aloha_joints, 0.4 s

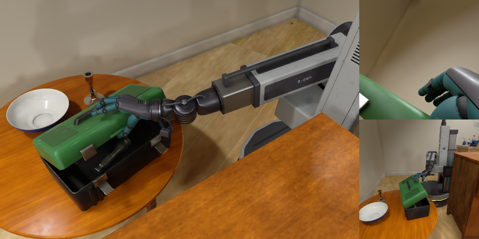R joints -75 80 76 -106 -21 122, 301 728 249, 33 70 -63, 51 43 74, 87, tips 16 -4 122, 21 97 121, 4 98 123, -12 99 119, -28 97 101. Torso joints 316. Camera -362 917 937, 58 -39 -71, -55 -83 1
[-1.311, 1.400, 0.076, -1.858, -0.366, 2.122, 0.93, 0.016, -0.004, 0.122, 0.021, 0.097, 0.121, 0.004, 0.098, 0.123, -0.012, 0.099, 0.119, -0.028, 0.097, 0.101, 0.316]

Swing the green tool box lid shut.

[-1.355, 1.294, 0.079, -2.213, -0.459, 2.329, 0.91, 0.015, -0.002, 0.122, 0.021, 0.097, 0.121, 0.004, 0.098, 0.123, -0.012, 0.098, 0.119, -0.028, 0.097, 0.101, 0.316]
